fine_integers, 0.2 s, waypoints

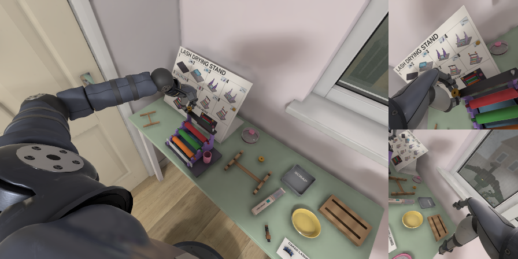R 378 -329 228, 32 12 -94, 88 32 34, 96, tips 15 -12 123, 24 105 125, 7 107 126, -10 40 66, -21 39 60. L 557 356 167, 1 0 -100, -100 8 -1, 17, tips 16 -31 124, 24 -63 125, 6 -63 125, -10 -40 61, -21 -40 55. Base. Head 33 51. Camera 114 41 702, 52 34 -78, 54 -84 0
37810,-32906,22828,16708,23845,4220,9600,1535,-1209,12304,2407,10498,12458,662,10652,12561,-962,4014,6550,-2148,3903,5964,55664,35554,16672,-21234,23101,-153,1724,1586,-3095,12416,2354,-6340,12532,614,-6297,12515,-974,-4031,6052,-2122,-3974,5468,0,0,0,5751,8984

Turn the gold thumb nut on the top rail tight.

37831,-32906,22858,16548,23972,4252,9600,1442,-1161,12274,2420,10502,12472,658,10669,12559,-963,4020,6536,-2092,3896,5918,55762,35680,16745,-8347,30157,-160,286,1550,-4088,12134,2269,-5798,12410,606,-5679,12303,-1016,-4163,5690,-2150,-4148,5137,-6,1,7,5725,8987
